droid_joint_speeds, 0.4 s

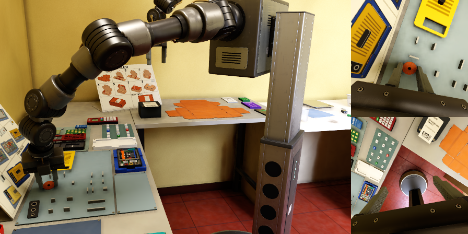R joints 128 -3 -133 95 -42 35 -173, 525 -43 335, 0 0 -100, 0 -100 0, 110. L joints 65 72 -114 60 -28 28 -124, 421 665 17, 25 -23 -94, -60 -80 4, 33. Torso joints 833. Base. Camera -372 1175 476, 52 -81 -27, -84 -54 2

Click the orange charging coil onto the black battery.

[0.00, 0.00, 0.00, 0.00, 0.00, 0.00, 0.00, 0.00, 0.30, 0.25, 0.10, 0.82, -0.39, -0.66, 0.25, 0.99, 0.000, 0.000, 0.000, 0.000]
